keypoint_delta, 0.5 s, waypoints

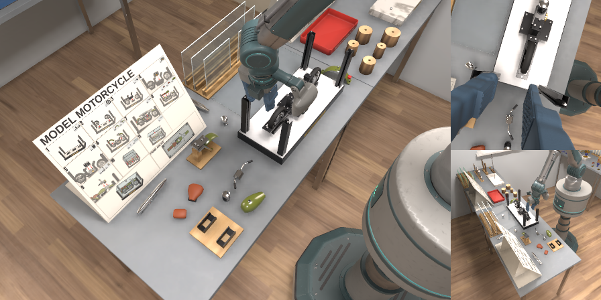R 99 729 626, 17 96 21, 78 0 -62, 38. Base. Camera 1706, -2 83 55, 100 2 0

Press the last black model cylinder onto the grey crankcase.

R428590377469509460469509460 B500500500
